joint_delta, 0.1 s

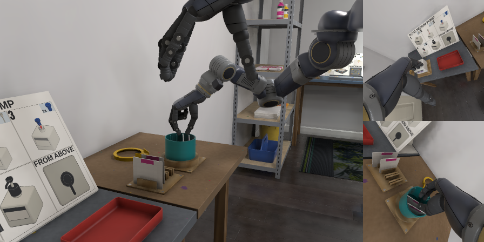R joints 49 58 -76 106 37 -77 35, 528 -160 113, 6 0 -100, 98 18 5, 13, tips 15 33 124, 24 61 126, 7 61 126, -10 40 63, -22 41 56. L joints 83 94 -47 102 90 -96 20, 415 375 355, 0 0 -100, -100 0 0, 96, tips 15 12 123, 21 -106 124, 4 -106 125, -13 -107 122, -28 -104 102. Torso joints 547. Base. Camera 389 835 399, 14 -96 -24, -99 -15 0

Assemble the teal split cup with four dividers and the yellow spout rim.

R464527526472560519440501t500500500i500500500m500501500r500500502l500500502 L500500500499500500500500 B500500500
